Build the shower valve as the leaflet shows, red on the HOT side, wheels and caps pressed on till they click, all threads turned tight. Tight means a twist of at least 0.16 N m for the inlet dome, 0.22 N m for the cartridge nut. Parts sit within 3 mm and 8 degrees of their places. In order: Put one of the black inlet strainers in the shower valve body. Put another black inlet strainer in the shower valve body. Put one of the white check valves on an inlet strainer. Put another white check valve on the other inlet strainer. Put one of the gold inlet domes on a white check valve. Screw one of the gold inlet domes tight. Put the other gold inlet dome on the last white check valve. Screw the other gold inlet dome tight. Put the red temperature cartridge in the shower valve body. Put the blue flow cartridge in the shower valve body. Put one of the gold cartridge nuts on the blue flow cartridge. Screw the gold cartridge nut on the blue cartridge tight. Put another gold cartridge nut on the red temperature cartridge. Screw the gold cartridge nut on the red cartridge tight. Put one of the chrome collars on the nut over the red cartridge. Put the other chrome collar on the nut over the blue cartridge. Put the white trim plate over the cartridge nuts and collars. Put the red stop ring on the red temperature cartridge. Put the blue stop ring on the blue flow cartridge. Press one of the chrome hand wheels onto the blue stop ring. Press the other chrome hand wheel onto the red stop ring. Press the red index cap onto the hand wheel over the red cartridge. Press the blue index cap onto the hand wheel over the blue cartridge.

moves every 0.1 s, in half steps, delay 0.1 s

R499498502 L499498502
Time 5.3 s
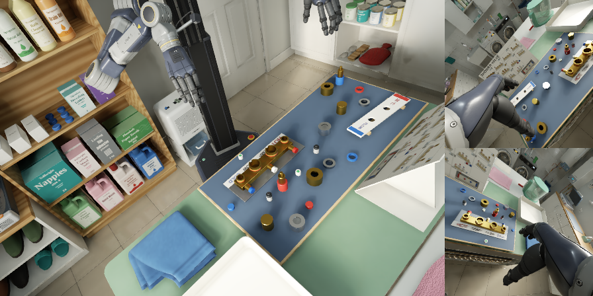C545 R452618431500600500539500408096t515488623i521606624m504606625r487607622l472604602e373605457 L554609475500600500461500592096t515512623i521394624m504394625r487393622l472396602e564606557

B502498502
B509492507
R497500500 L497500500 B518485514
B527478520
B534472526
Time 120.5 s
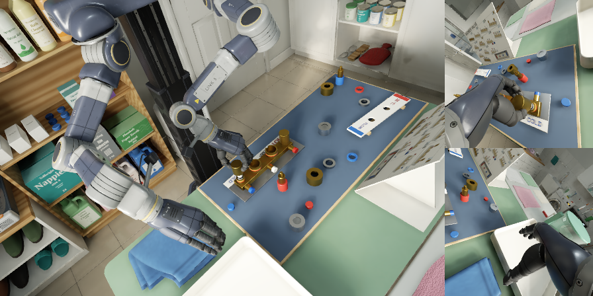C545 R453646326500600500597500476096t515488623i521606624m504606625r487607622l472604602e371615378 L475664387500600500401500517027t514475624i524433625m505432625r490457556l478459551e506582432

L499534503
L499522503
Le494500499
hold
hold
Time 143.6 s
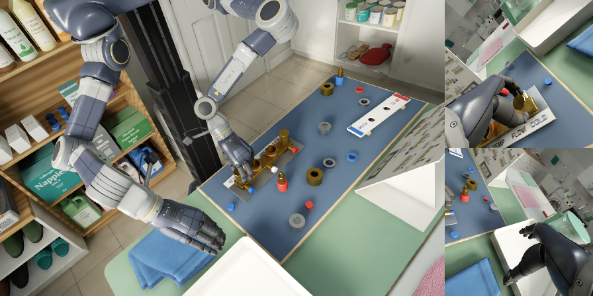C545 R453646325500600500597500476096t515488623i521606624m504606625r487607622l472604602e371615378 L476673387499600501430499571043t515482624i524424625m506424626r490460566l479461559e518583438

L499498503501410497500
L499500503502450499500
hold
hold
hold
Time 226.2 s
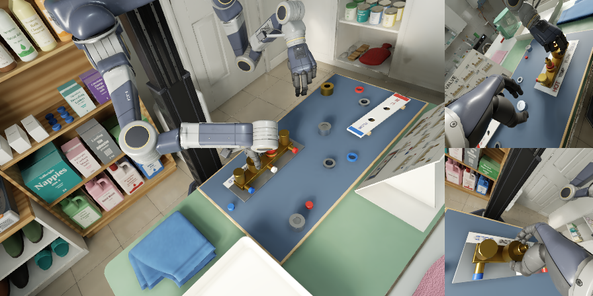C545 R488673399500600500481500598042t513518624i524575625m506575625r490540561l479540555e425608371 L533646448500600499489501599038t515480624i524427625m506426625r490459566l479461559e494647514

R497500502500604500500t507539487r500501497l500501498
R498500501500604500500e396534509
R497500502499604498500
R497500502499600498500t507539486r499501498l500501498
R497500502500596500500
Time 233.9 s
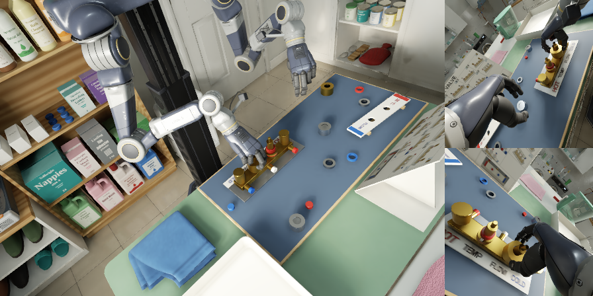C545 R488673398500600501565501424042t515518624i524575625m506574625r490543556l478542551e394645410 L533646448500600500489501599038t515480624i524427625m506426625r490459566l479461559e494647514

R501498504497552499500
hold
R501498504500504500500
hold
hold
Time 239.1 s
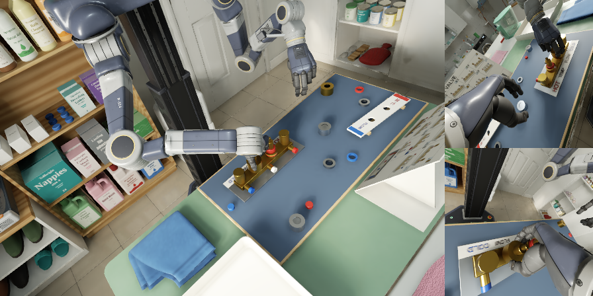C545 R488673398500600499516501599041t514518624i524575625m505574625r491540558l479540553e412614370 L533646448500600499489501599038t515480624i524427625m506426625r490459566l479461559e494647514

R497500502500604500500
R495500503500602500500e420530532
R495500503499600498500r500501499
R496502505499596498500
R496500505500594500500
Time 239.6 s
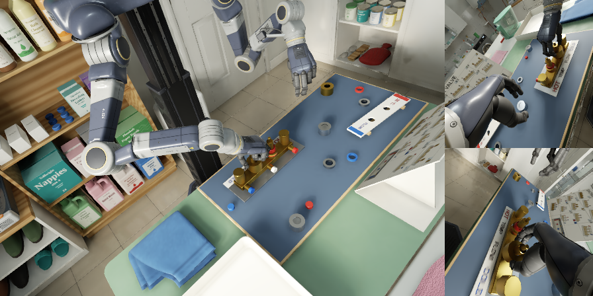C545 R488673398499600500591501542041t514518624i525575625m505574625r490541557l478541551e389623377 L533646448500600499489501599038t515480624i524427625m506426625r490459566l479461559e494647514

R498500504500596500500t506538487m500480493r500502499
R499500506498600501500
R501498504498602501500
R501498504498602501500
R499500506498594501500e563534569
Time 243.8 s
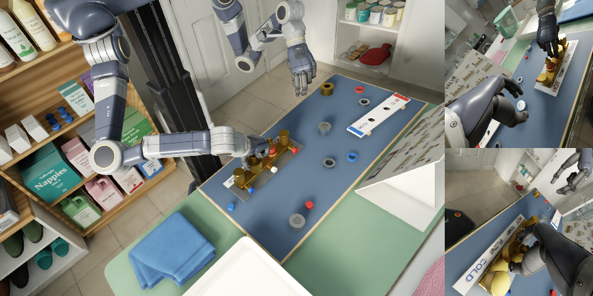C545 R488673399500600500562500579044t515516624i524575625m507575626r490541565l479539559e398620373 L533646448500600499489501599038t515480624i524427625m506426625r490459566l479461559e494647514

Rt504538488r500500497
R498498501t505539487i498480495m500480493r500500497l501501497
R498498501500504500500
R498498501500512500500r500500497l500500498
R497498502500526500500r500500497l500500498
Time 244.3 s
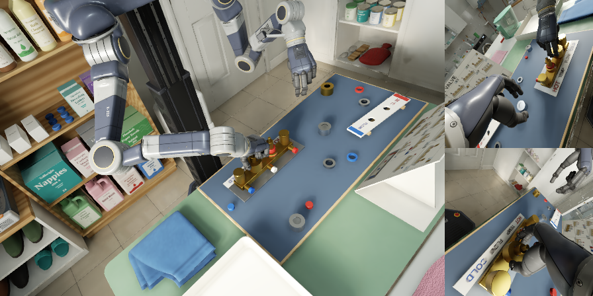C545 R488673398499600500563500577042t515518624i524575625m506574625r491540561l479540555e398620373 L533646448500600499489501599038t515480624i524427625m506426625r490459566l479461559e494647514

R497500502500556500500
R497500502500586500500r499501497l500501498
R497500502499598498500
R498500504499600498500
R498500504500600500500r500501499l500501499
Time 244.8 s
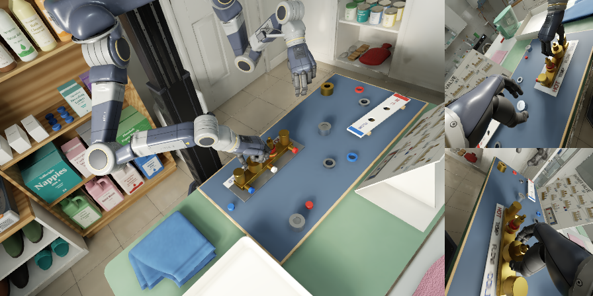C545 R488674398500600500598500521042t514518624i524575625m507575625r490541557l479540552e387627382 L533646448500600499489501599038t515480624i524427625m506426625r490459566l479461559e494647514

R499498503500600500500
R499498503500590500500
R498498501498574501500t507538487r500502499
R498498501498558501500
R497498499498544501500t512538487
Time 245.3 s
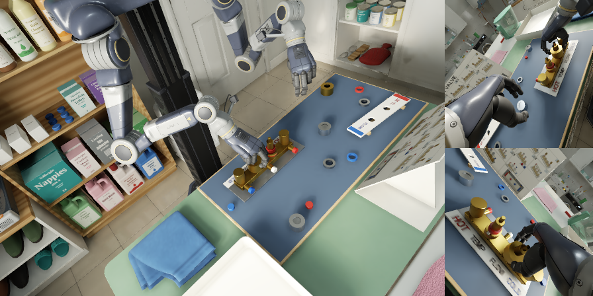C545 R488674399500600501583500445042t509518624i525574625m507575626r490543556l478541551e390644407 L533646448500600499489501599038t515480624i524427625m506426625r490459566l479461559e495647514

R497498499498528501500
Rt516539487m498479492
hold
R496498501
Rt517539486
hold
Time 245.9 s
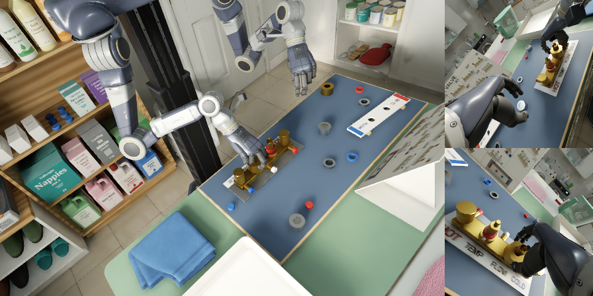C545 R488674399500600500574500433041t508518624i525573625m507575625r490543556l478541551e394647413 L533646448500600499489501599038t515480624i524427625m506426625r490459566l479461559e495647514

R496498501500512500500t518540486
R496498501500522500500
R497498502500522500500
Rt518540486i496481495m498479493
hold
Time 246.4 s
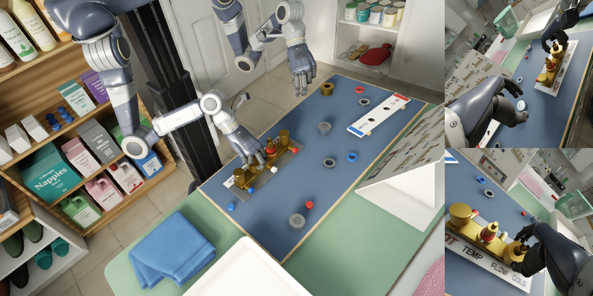C545 R488674399500600500567500426042t510518624i525573625m507575625r490543556l478541551e396647415 L533646448500600499489501599038t515480624i524427625m506426625r490459566l479461559e495647514

Rt519540486
Rt505534490i497482496m500480494 Lt500501500i500498500m500499500
Rt495510498i499493499m501491498 L505504511502510499500t500510500i500490500m500490500
Rt493492502i501502500m501501500 L513510523502524499500i500490500
R492500498500500500500t492491501i501503500m501502500 L529520541500544500500
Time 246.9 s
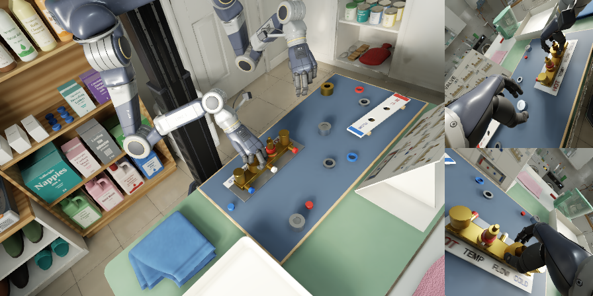C545 R489673399500600500566500425033t533525623i524572625m505575626r490543556l478541551e396647415 L534647449500600500492500600043t515482624i524424625m506424626r490459566l479461559e495647515

Rt493491501i501504500m500503500 L545530557500562500500i500497500
Rt493494500i500504500m500504500 L553534565500574500500e569464553
Rt492493500i499506500m500506499r500499502l500499502 L557536568497578499500e586442575
R498488501500498500500t492496500m501503499r500498506l500498505 L558538569500578500500e594420584
R497470499t494499501i499501500m501500500r500499504l500499504 L558538572500578500500e598404574
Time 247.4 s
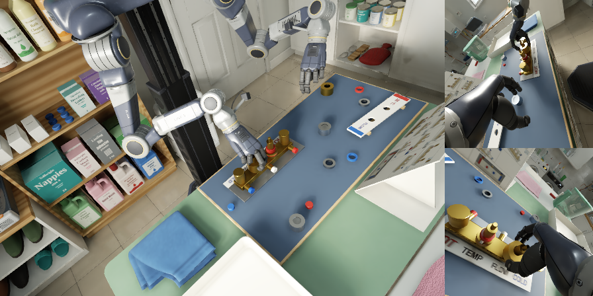C545 R488673399500600500566500425051t522513624i525579625m505581626r490543556l478541551e396647416 L546655463500600500549500587058t515490624i524416625m506416626r490459566l479461559e510639527

R496454486500490500500r500497504 L557538570500578500500e594394555
R494446466500480500500t498502500r500498504l500500502 L555538569500578500500e591390528
R493446442500474500500m500499500 L554538567499578498500e582396503
R491448425500472500500 L552540564499574498500e564424481
R490452413500470500500r500500502l501500502 L540538550500562500500e541460471
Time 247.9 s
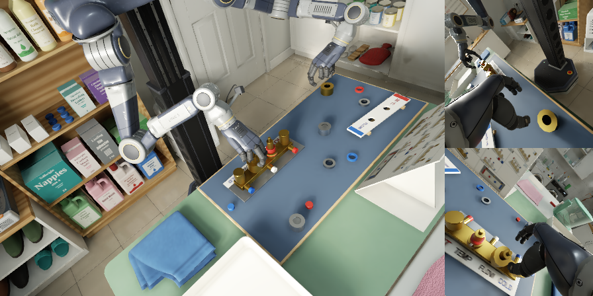C545 R488662392500600500575500434052t516513624i524580625m506581626r490540564l478540557e396644405 L563666483499600500595501531058t515490624i524416625m506416626r490459566l479461559e535611539

R490456413500468500500 L524532532500546500500
R490458413502468499500r500501501 L510522515499528498500
R490458413502468499500r500501501l500500501 L501508504
R490460416500470500500
R490466420500472500500l500499501
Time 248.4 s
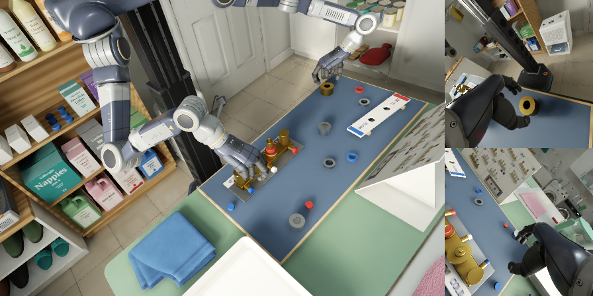C545 R486650368499600500591501459052t515513624i524580625m506580626r490540566l479540559e393633387 L569674490499600499600501496058t515490624i524416625m506416626r490459566l479461559e541606533

R492482438501478497500
R495498460501486497500
R497504481
R497502495500498500500
hold
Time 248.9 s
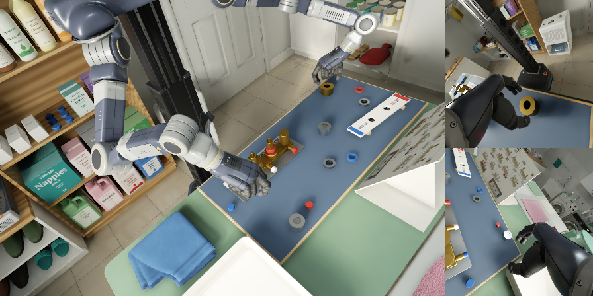C545 R485646353500600500597500476052t515513624i524580625m506580626r490540566l479539560e392626380 L569674490500600499600500496058t515490624i524416625m506416626r490459566l479461559e541606534

hold
R498500501
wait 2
R498500501 L497498499
hold
R497500502
R497500502
hold
L496500501
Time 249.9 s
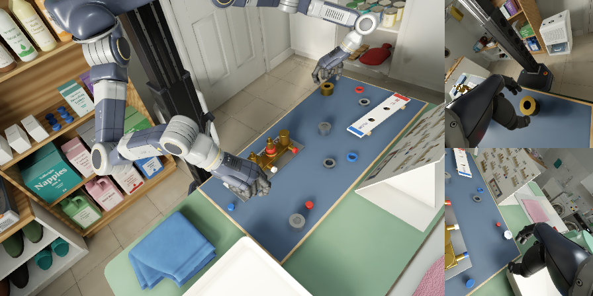C545 R485646353500600500597500476052t515513624i524580625m506580626r490540566l479539560e392626380 L569674490500600499600500496058t515490624i524416625m506416626r490459566l479461559e541606533

L496508501502500499500
L496518501
L496528501
L497532499
L498528501
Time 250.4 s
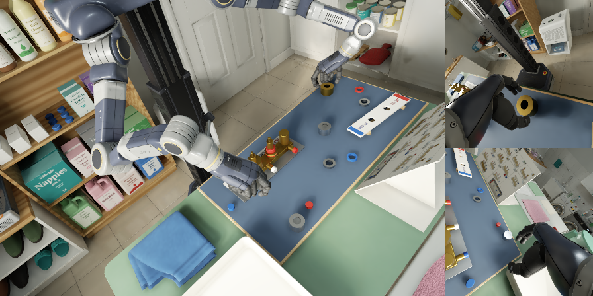C545 R485646353500600500597500476052t515513624i524580625m506580626r490540566l479539560e392626380 L569679490500600500600500496058t515490624i524416625m506416626r490459566l479461559e541608533

L498520501
hold
hold
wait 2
Lt500498500i500502500m500502500
L497498499t500494500i500505500m500505500
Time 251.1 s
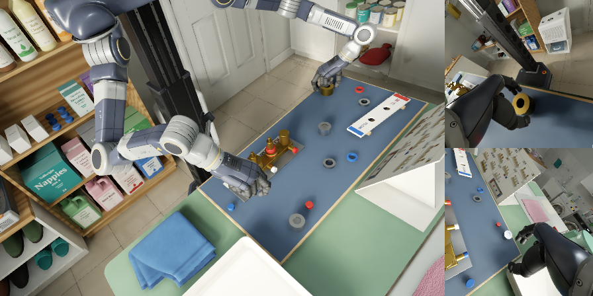C545 R485646353500600500597500476052t515513624i524580625m506580626r490540566l479539560e392626380 L569682490500600500600500496058t515490624i524416625m506416626r490459566l479461559e540610531

Lm500505500
L497498499500498500500t500495500i500505500m500505500
Lt500496500i500505500m500505500
Lt500501500i500505500m500506500
Li500502500m500505500
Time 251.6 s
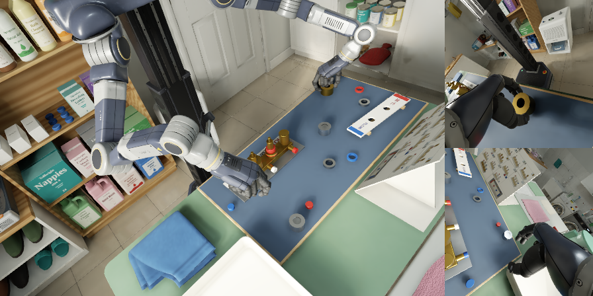C545 R485646353500600500597500476052t515513624i524580625m506580626r490540566l479539560e392626380 L569682490500600500600500497046t515485625i524424626m506424626r490459566l479461559e540610531

Lt500493499i500503499m500503499
Lt502476496i499509498m500508497r500500498l500499498
L498500501500498500500t503463490i498516497m500514495r500500497l500500497
Lt504461488i498518496m499517494
L497496502t504461487i498520495m499519493r500500497l501500498
L496486501500496500500r500500497l501499498
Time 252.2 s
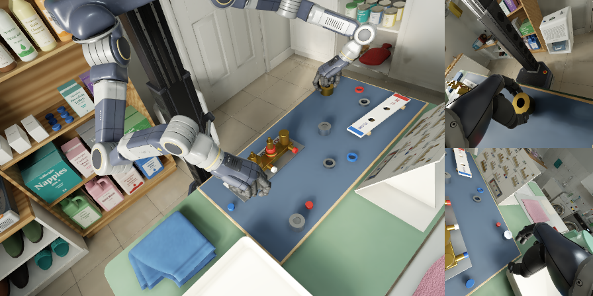C545 R485646353500600500597500476052t515513624i524580625m506580626r490540566l479539560e392626380 L569682490500600500600500498042t515482624i524425625m506426625r490460563l479461557e540610531

L491474494499490498500i498521495l501499498
L476466475499472498500r500499497l500500498e490500521
L460464454500452500500l500500498e479512526
L443466437500438500500e464528529
L435468423500430500500r500499497l500499498e452538529
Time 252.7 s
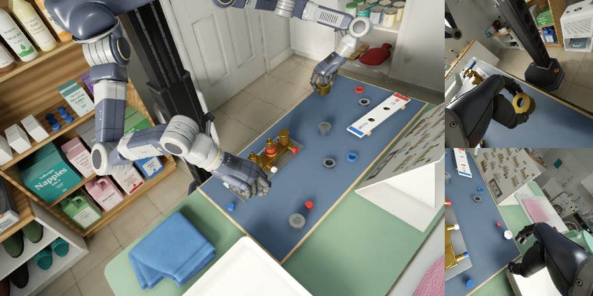C545 R485646353500600500597500476052t515513624i524580625m506580626r490540566l479539560e392626380 L563675483500600500597500524041t515482624i524425625m506426625r490459559l479460553e537611536

L431468421500426500500e447542525
L431468421500424500500e442544522
L431470421498424501500e441546515
L431470421498424501500r500499499l500499499e444544506
L432470420500424500500
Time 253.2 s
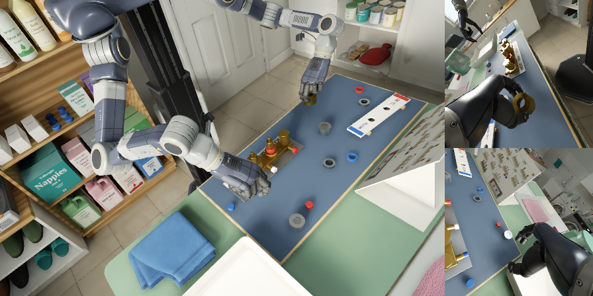C545 R485647353500600501597500476052t515513624i524580625m506580626r490540566l479539560e392626380 L545667461500600501558499581041t515482624i524425625m506426625r490458557l478459551e522622543

L432468420500426500500
L430468420498426501500
L430468420498424501500
L431468421500424500500e463560423
L435468423499428498500e461562398
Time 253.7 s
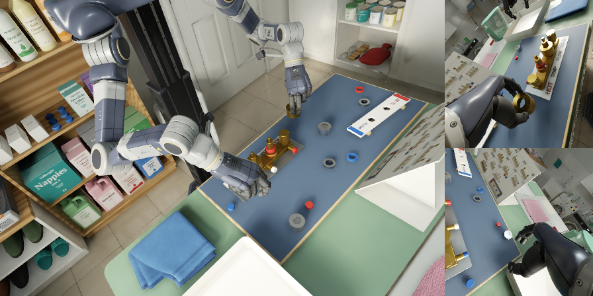C545 R485646353500600500597500476052t515513624i524580625m506580626r490540566l479539560e392626380 L526659439499600501492499600041t515482624i524425625m505426625r490457556l478458551e510634537

L450474440499442498500e462550403
L464482457500456500500e453538416
L468488466500464500500e460526426
L468490471502466499500
L467490469502464499500
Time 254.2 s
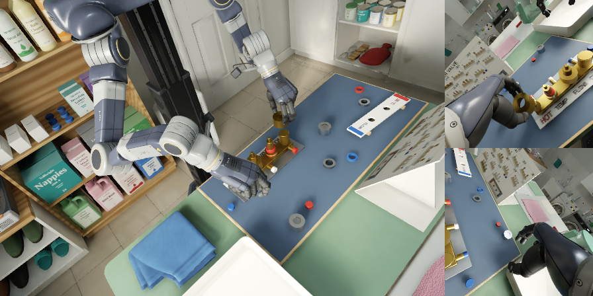C545 R485647353500600500597500476052t515513624i524580625m506580626r490540566l479539560e392626380 L514654424499600500447499585041t515482624i524425625m505426625r490457556l478458551e499646513

L467488462500464500500
L465488458500464500500
L463488459499462498500e548474413
L468498466497466499500e522482428
L476506475498474501500e501492451
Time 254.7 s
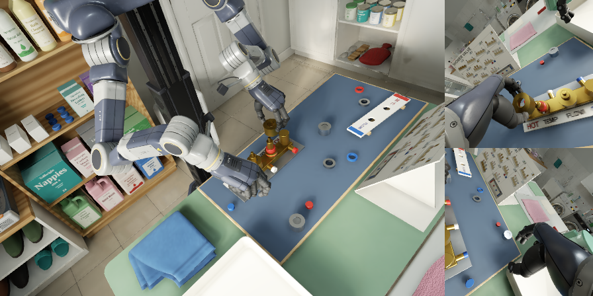C545 R485646353500600500597500476052t515513624i524580625m506580626r490540566l479539560e392626380 L506651414500600500421500561041t515482624i524425625m505426625r490457556l478458551e510642493

L486506490500486500500
hold
hold
L501498504498500501500
L499498503
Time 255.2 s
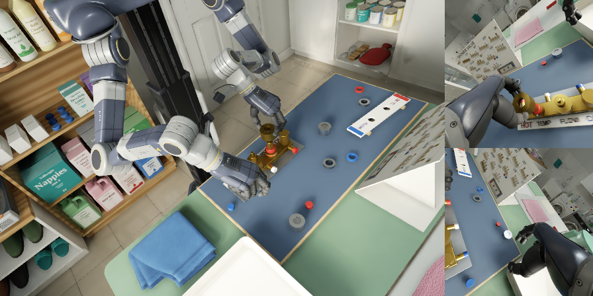C545 R485646353500600500597500476052t515513624i524580625m506580626r490540566l479539560e392626380 L503652411500600500416500554041t515482624i524425625m505426625r490457556l478458551e510641486

L499500503500500500500
L499510503
L501520504
L501534504
L501544504
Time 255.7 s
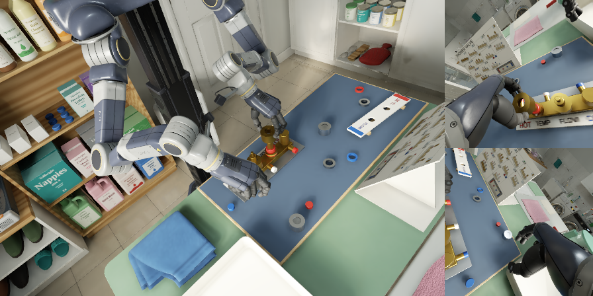C545 R485646353500600501597500476052t515513624i524580625m506580626r490540566l479539560e392626380 L503656412500600500416500554041t515482624i524425625m505426625r490457556l478458551e509642488

L501544504
L499538503
L498528501
L499516503e500502507
L499506503e504498502
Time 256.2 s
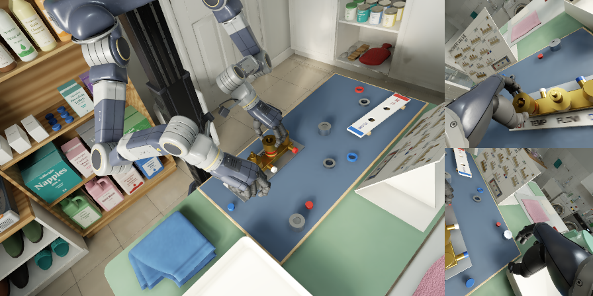C545 R485646353500600501597500476052t515513624i524580625m506580626r490540566l479539560e392626380 L503666412500600500416500554041t515482624i524425625m505426625r490457556l478458551e503646495

hold
hold
hold
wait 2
L502498506
hold
